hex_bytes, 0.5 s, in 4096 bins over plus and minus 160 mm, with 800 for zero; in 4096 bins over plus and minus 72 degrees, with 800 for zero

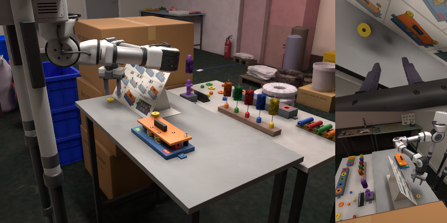R -259 468 1382, 0 100 -1, 98 0 -22, 48. Base. Camera 550, 0 38 93, 100 0 0

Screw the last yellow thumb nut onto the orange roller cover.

B8E5D59767F880560E916800800800
